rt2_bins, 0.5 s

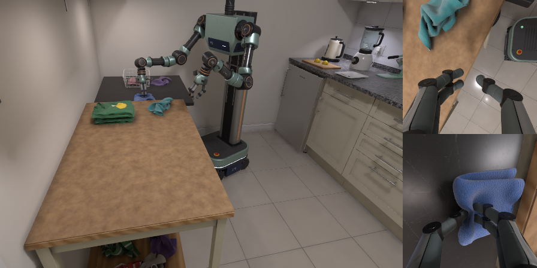R 621 -224 -17, 11 32 -94, 31 89 34, 6, tips 0 -11 145, 12 13 147, -12 12 146. L 511 260 119, 20 -24 -95, -98 1 -21, 22, tips 0 20 146, 12 -19 147, -12 -19 147. Base. Camera 1315 1326 632, -55 -67 -50, -79 61 5

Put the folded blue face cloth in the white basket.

0 130 131 141 129 127 130 254 128 130 126 128 126 127 128 126 127 128 128 128 128 128 128 211 128 128 128 128 128 128 128 128 128 128 128 128
